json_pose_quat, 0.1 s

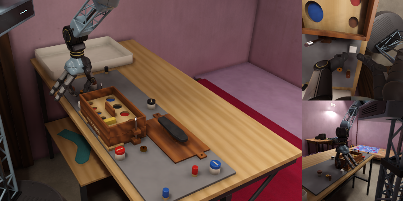R 299 309 98, -1 0 -100, -69 -72 1, 24, tips 0 -24 176, 30 125 157, 0 22 178, -30 125 157. Camera 889 -1025 891, -16 85 -51, 98 20 2
{"arm": {"position": [0.299, 0.309, 0.098], "rotation": [0.003, 0.928, -0.372, -0.002], "gripper": 0.024, "thumb": [0.000, -0.024, 0.176], "index": [0.030, 0.125, 0.157], "middle": [0.000, 0.022, 0.178], "ring": [-0.030, 0.125, 0.157]}}

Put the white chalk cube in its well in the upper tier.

{"arm": {"position": [0.300, 0.310, 0.096], "rotation": [0.001, 0.927, -0.374, -0.002], "gripper": 0.023, "index": [0.030, 0.124, 0.158], "ring": [-0.030, 0.124, 0.157]}}
